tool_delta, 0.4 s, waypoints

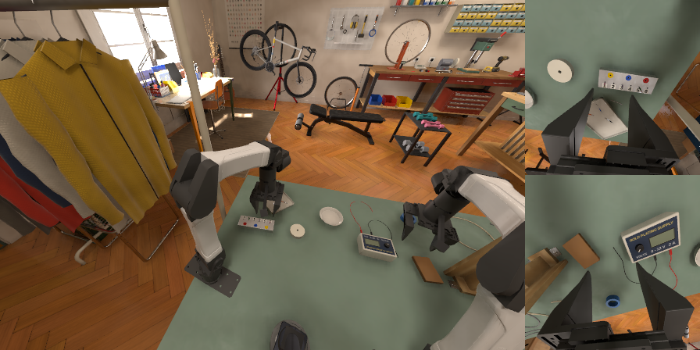R 506 537 292, 0 100 3, -88 -2 47, 75. L 10 535 411, 2 100 0, -97 1 24, 60. Camera 655, 0 65 76, 100 0 0

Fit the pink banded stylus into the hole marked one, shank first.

R500500500 L506504494500501500500
